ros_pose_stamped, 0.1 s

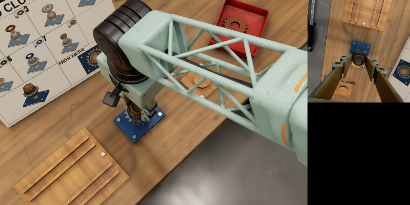R 990 58 114, 0 0 -100, 100 9 0, 49. Camera 753 228 930, 25 -24 -94, -68 -74 1
pose: {position: {x: 0.9897, y: 0.0582, z: 0.1137}, orientation: {x: 0.675, y: 0.738, z: -0.003, w: 0.001}}
gripper: {position: 0.0489}

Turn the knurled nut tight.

pose: {position: {x: 0.9905, y: 0.0586, z: 0.1138}, orientation: {x: 0.796, y: 0.606, z: 0.002, w: 0.000}}
gripper: {position: 0.0393}
